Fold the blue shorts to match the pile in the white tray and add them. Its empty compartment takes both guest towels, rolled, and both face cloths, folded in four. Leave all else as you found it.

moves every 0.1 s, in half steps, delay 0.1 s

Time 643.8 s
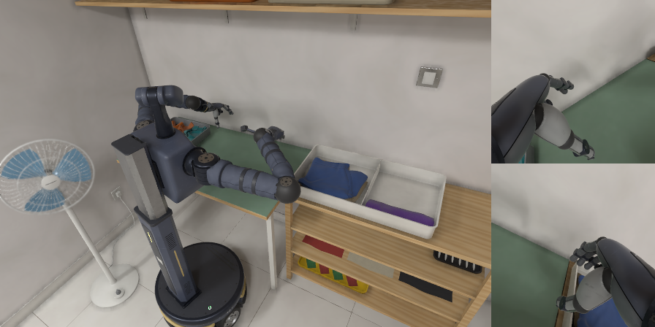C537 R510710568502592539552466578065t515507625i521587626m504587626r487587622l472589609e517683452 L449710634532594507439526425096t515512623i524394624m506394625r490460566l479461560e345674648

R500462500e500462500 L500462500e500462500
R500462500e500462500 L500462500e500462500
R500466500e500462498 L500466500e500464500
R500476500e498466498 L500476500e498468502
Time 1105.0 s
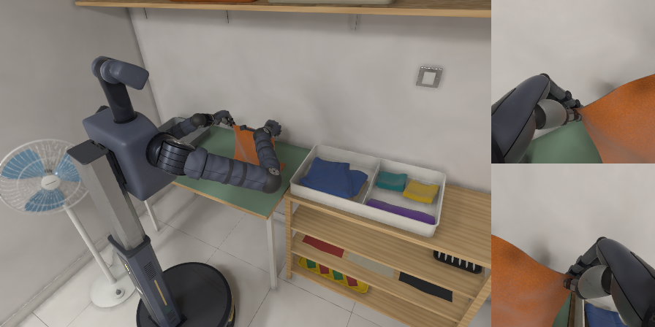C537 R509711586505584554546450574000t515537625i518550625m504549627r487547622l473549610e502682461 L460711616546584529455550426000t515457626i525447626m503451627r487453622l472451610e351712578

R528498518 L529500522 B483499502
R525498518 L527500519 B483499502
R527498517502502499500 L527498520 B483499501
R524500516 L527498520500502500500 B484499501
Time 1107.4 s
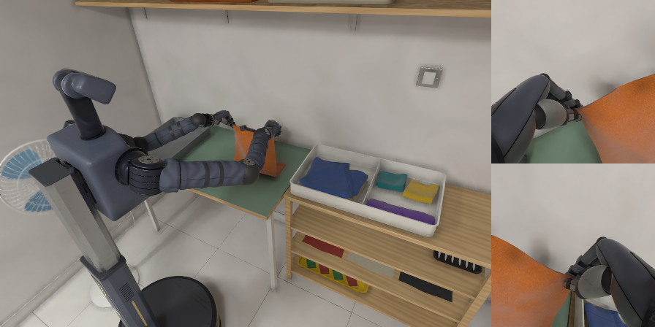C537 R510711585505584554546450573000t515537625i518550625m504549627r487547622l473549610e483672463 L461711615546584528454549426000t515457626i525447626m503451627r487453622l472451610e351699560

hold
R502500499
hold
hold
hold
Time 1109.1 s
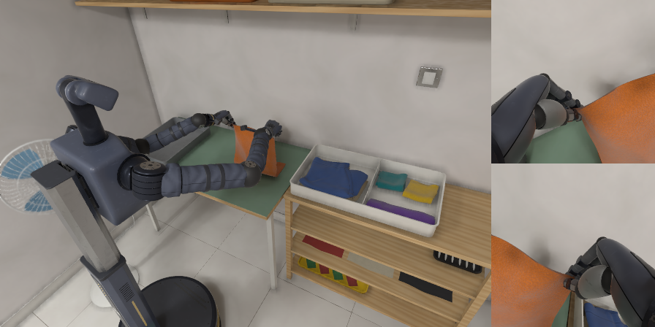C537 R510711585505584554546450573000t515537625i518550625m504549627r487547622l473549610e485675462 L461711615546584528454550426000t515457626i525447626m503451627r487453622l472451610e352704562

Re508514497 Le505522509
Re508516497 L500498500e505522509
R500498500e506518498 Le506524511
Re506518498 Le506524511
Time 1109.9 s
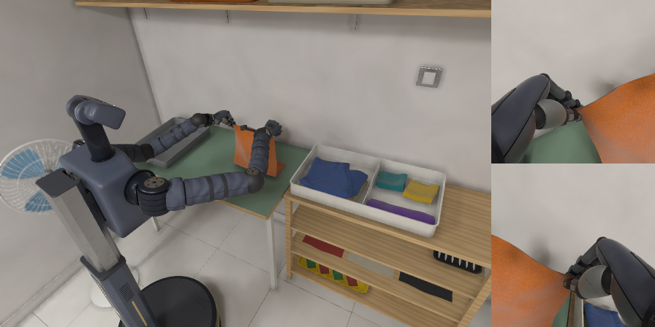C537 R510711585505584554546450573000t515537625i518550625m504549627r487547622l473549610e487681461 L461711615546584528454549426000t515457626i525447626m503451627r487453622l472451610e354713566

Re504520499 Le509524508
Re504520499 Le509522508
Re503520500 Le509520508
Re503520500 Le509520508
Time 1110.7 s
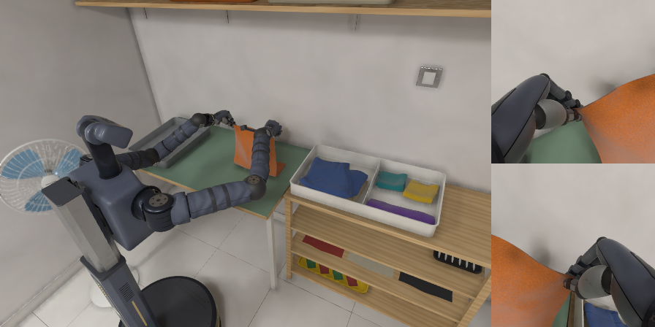C537 R510711585505584554546450573000t515537625i518550625m504549627r487547622l473549610e488690461 L461711615546584528454549426000t515457626i525447626m503451627r487453622l472451610e358722569

R500500500e500520503 Le509516505
Re500514503 Le507512505
Re500512503 Le505510503
Re498512501 L497502500e504510502
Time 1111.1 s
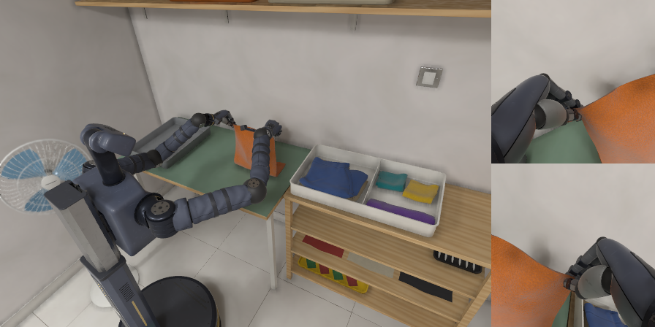C537 R510711585505584554546450573000t515537625i518550625m504549627r487547622l473549610e488695462 L461710615546584528454550426000t515457626i525447626m503451627r487453622l472451610e360726571

R500500500e498508501 Le504508502
Re500508503 L500502500
hold
Re500502500 Le501502502
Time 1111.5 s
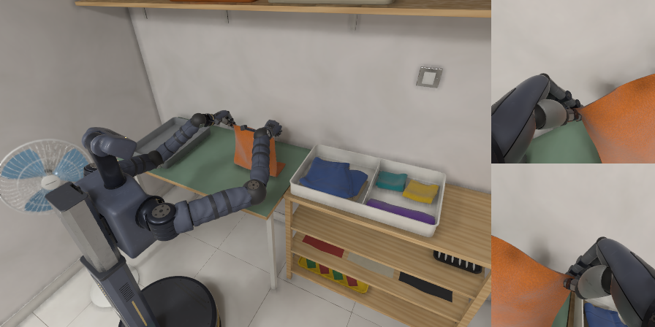C537 R510711585505584554546450573000t515537625i518550625m504549627r487547622l473549610e488696462 L461711615546584528454549426000t515457626i525447626m503451627r487453622l472451610e361727571

hold
hold
hold
hold
hold
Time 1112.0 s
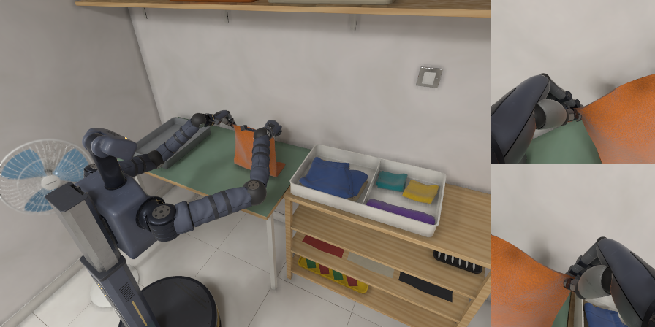C537 R510711585505584554546450573000t515537625i518550625m504549627r487547622l473549610e488697462 L461711615546584528454549426000t515457626i525447626m503451627r487453622l472451610e361728571

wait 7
R499502498 L499502498
R494510492502500499500 L494510492502500499500e487506506
R489520483 L489520483e478516505
R483532472503500498500 L485530474503500498500
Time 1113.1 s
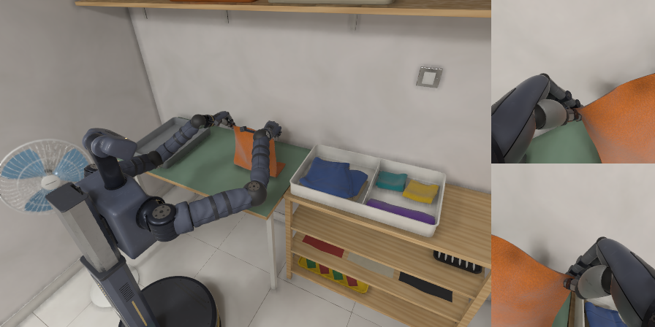C537 R509712584506584555546449573000t515537625i518550625m504549627r487547622l473549610e488697461 L460712614546584528454550426000t515457626i525447626m503451627r487453622l472451610e360728572

R478540466505500496500 L481540466506500498500
R479544463506500498500 L479544463506500498500
R479544463504500499500 L477544465505500496500
R479544463503500498500 L477544465503500498500
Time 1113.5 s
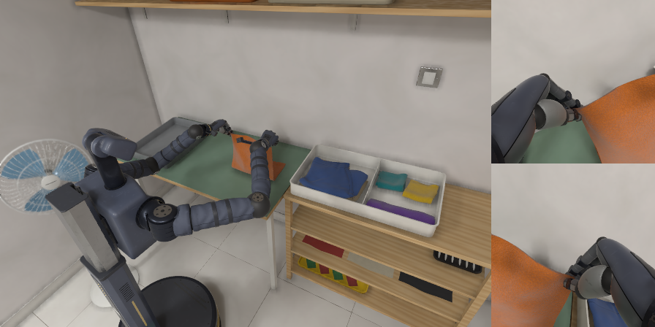C537 R504722576507581558545446571000t515537625i518550625m504549627r487547622l473549610e491706451 L455722606549581532456554429000t515457626i525447626m503451627r487453622l472451610e352739570

R477542465503500498500 L479544463503500498500
R476542463505498496500 L477542465506500498500
R476544463506498498500 L477542465506500498500
R477544462506500498500 L479542463505500496500
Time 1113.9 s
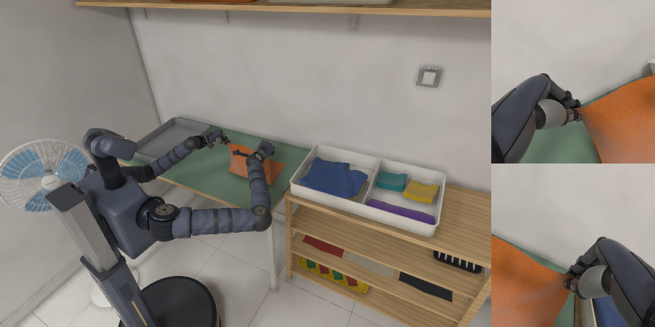C537 R500730569509579560543442570000t515537625i518550625m504549627r487547622l473549610e491712444 L451730600550579535457557431000t515457626i525447626m503451627r487453622l472451610e347746567

R479542463505500496500 L479544463506500495500e462534481
R477542465506500495500 L476544463508500497500
R476542463508500497500 L476542463506500498500
R476544463508500497500 L476542463505500496500
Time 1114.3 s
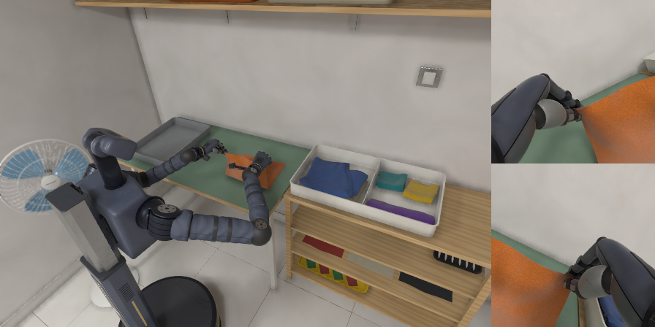C537 R495739561511576564542438567000t515537625i518550625m504549627r487547622l473549610e490720435 L446739592552576538458562433000t515457626i525447626m503451627r487453622l472451610e339754563

R477542462506500495500e489530460 L477542462506500495500
R476542463505500496500e488528459 L477542462508500497500
R476542463505500496500 L476542463508500497500
R475542461508500497500 L475540461506500495500
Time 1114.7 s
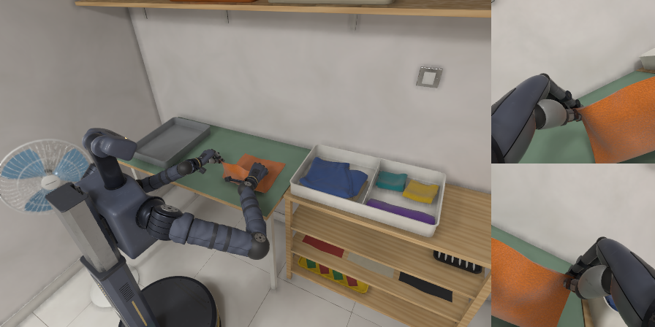C537 R490748553514573567540434564000t515537625i518550625m504549627r487547622l473549610e487728426 L441748584554573542460566437000t515457626i525447626m503450627r487453622l472451610e332762557

R476540460508500497500 L476540460506500495500
R476540460506500495500 L476540460508500497500
R475540461506500495500 L476540460508500497500e464520470
R475540461506500495500 L476540460508500497500
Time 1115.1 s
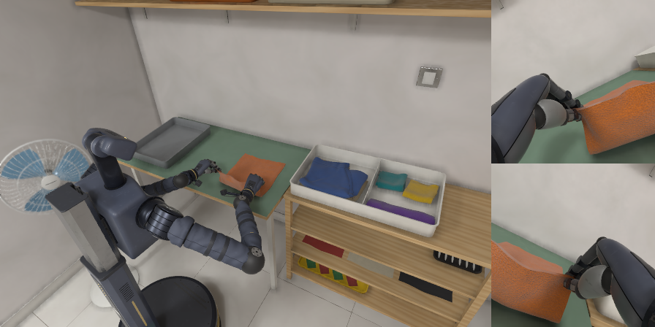C537 R485757545516569571538430560000t515538625i518550625m504549627r487547622l473549610e482736417 L436757575557569546462571440000t515457626i525447626m503450627r487453622l472451610e324768549

R476540460506500495500 L476540460508500497500
R475540459508500497500e471526459 L475538461506500495500
R475536461508500497500 L475536461506500495500
R481528469506500495500 L481530469
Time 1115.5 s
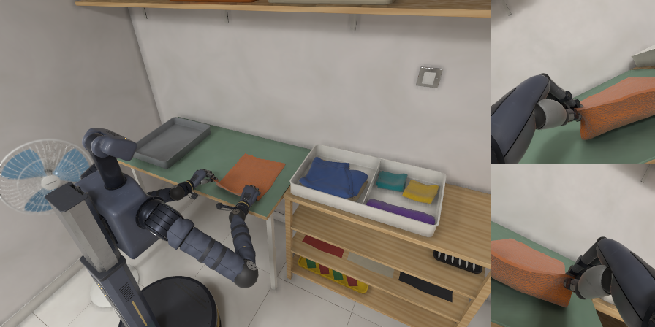C537 R480765536518565574535425556000t515538625i518550625m504549627r487547622l473549610e475742409 L430765567559564549465575444000t515457626i525447626m503450627r487453622l472451610e316772542

R487520480 L488520479504498499500
R493512491 L494510489
L499504496500500500500
hold
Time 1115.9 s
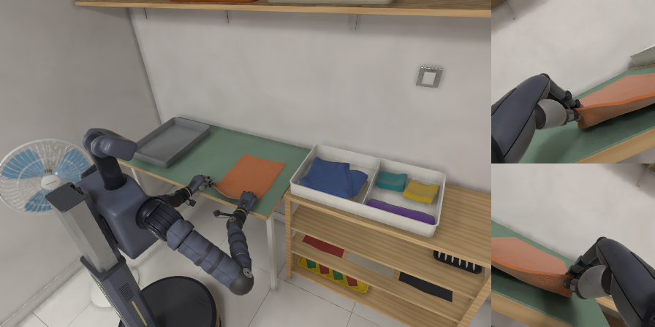C537 R477769532519563575534424555000t515538625i518550625m504549627r487547622l473549610e471745404 L428769563559563551466577446000t515457626i525447626m503450627r487453622l472451610e312774537

hold
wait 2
R498504494502500499500 L496504495502500499500
R496510488503500498500 L491510489
R492514481503500498500 L488516484503500498500e485500491
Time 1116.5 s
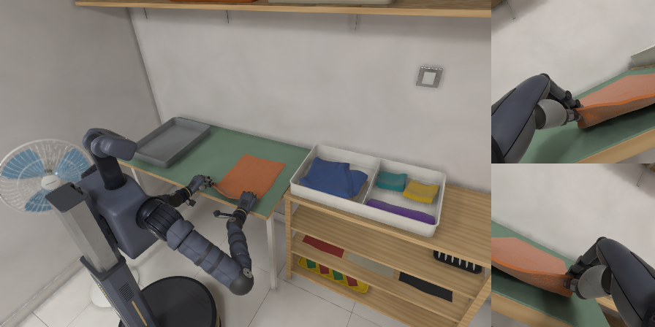C537 R477769532520562576534423554000t515538625i518550625m504549627r487547622l473549610e471745403 L428769563559562551466577446000t515457626i525447626m503450627r487453622l472451610e312774537

R491518476505502496500 L485518481506500498500e484500490
R490518475505502496500 L484518477506498498500e483502485
R489518476505500496500 L483518475505498496500
R489516476505500496500 L484516477505500496500
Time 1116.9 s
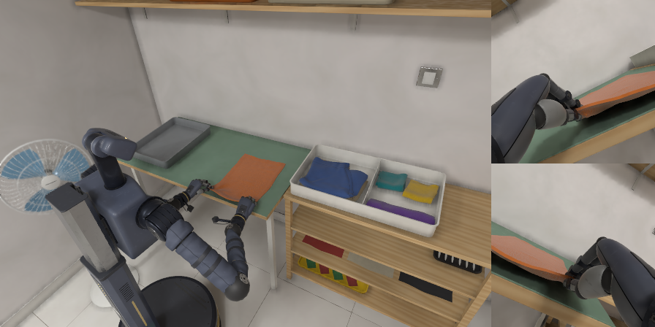C537 R475772527522560577532421552000t515538625i518550625m504549627r487547622l473549610e467747399 L425772559560560553467579448000t515457626i525447626m503450627r487453622l472451610e308774534

R487516474506500498500 L484516477504500499500
R487514474 L484514477
R487512474502500499500 L483512475502500499500
R485510474e500488484 L485510474
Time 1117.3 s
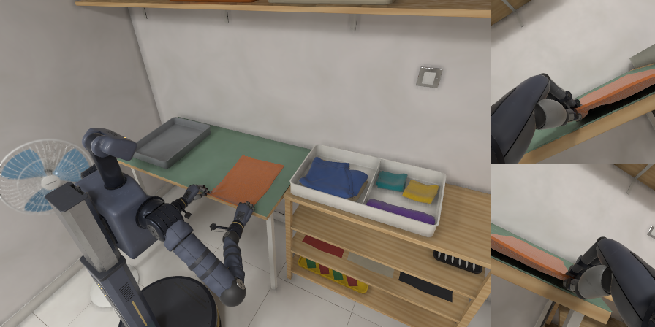C537 R473776522523557579531419549000t515538625i518550625m504549627r487547622l473549610e464748395 L422776554561557555469581450000t515457626i525447626m503450627r487453622l472451610e305775531

R485510474502500499500 L483510475502500499500
R487508480 L487508480
R490506487 L492504486502500499500
R495502494 L495502494
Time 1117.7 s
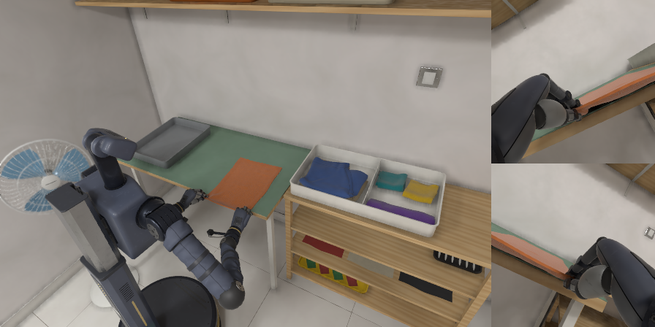C537 R470778517523556580530418549000t515538625i518550625m504549627r487547622l473549610e463745392 L418778549561556556470582451000t515457626i525447626m503450627r487453622l472451610e302775528

hold
hold
hold
R503496500494502502500 L501496502495500504500
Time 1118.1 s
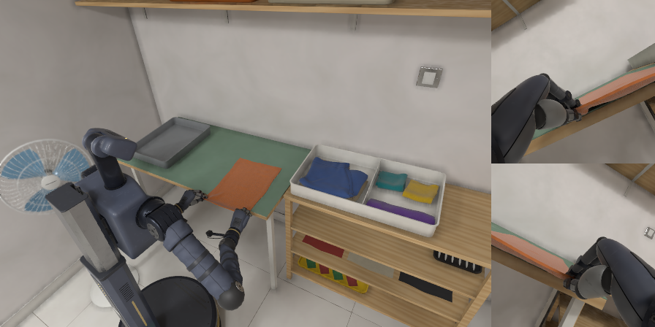C537 R469778516523556580530418549000t515538625i518550625m504549627r487547622l473549610e463745391 L418778548562556556470582451000t515457626i525447626m503450627r487453622l472451610e301775527

R504492502488502507500 L502492503489498509500
R504488505480500510500 L502488503481498512500
R502486506477500513500 L504486505477498516500
R502484506476502514500 L505486506475500517500e523502510
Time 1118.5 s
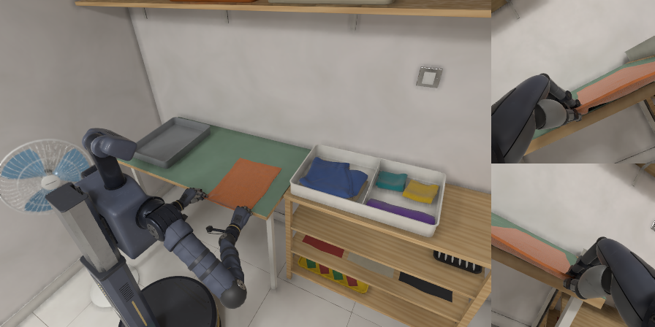C537 R470777516520565573535426557000t515538625i518550625m504549627r487547622l473549610e465743391 L418777548557565550465574443000t515457626i525447626m503450627r487453622l472451610e303775526

R503486508473502514500 L505486506475500517500e527502515
R505488509473502514500 L503488508475498517500e531502511
R503490508474502515500 L505488506475498517500e537502509
R505490506474500515500 L505490506475500517500e540502512
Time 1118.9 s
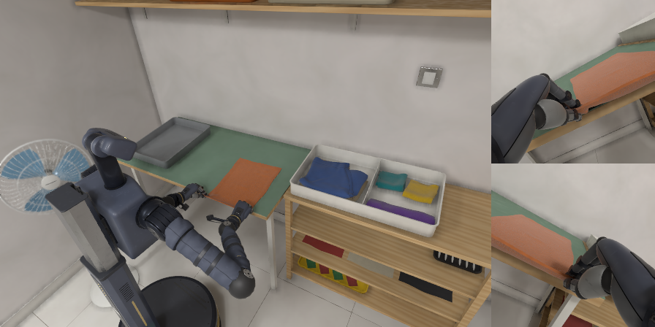C537 R470774518512581557544444570000t515538625i518551626m504549627r487547622l473549610e475734396 L419774549546582535456555429000t515457625i525447626m503450627r487453622l472451610e310776529

R505492506473500514500 L506492508475500517500e543502512
R503494508471502515500 L507492509475498517500e547500511
R505496509472502517500 L507494509475498517500e548498513
R505496509474500515500 L505496509476500519500
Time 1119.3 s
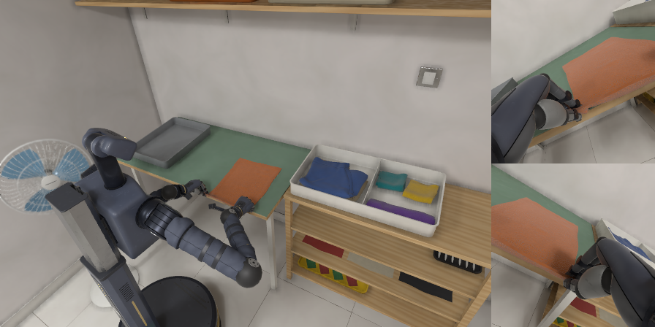C537 R471773519503592539550465579000t515538625i518551626m504549627r487547622l473549610e480729403 L420773550534592519451535420000t515457625i525447626m503450627r487453622l472451610e320776531

R505496509474500515500 L505496509476500519500
R506496511473500514500 L506496511475500517500
R507496512473500514500 L509496511475500517500e545486528
R507498512474500515500 L509496511475500517500e542476546
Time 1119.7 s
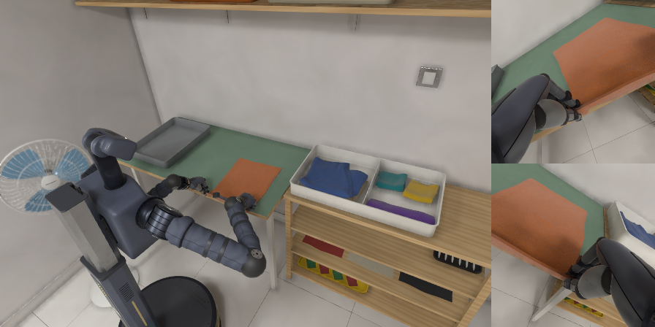C537 R472773520493598520553486584000t515538625i518551626m504549627r487547622l473549610e484728411 L421773552522598502447513416000t515457625i525447626m503450627r487453622l472451610e330774535

R506498511474500515500 L507498512475500517500e537472550
R504498512474500515500 L506498513475498517500e534472547
R506498513473500514500 L507498512475498517500e532470544
R507500512473500514500 L507500512475500517500e528468542
